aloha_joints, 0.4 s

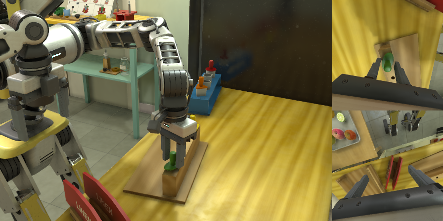R joints 113 62 -81 123 -64 108 -114, 321 -234 1111, 0 0 -100, 0 100 0, 110. L joints 101 -2 -108 55 110 -81 128, 526 -27 962, 0 -1 -100, -96 27 0, 38. Torso joints 405. Base. Camera 903 -721 1497, -44 78 -45, 87 50 0
[1.759, -0.030, -1.889, 0.967, 1.916, -1.415, 2.236, 0.34, 1.967, 1.078, -1.409, 2.144, -1.118, 1.884, -1.987, 1.00, 0.405, 0.000, 0.000, 0.000]

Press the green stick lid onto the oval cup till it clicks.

[1.759, -0.029, -1.888, 0.967, 1.916, -1.415, 2.235, 0.07, 1.967, 1.078, -1.409, 2.144, -1.118, 1.884, -1.987, 1.00, 0.405, 0.000, 0.000, 0.000]
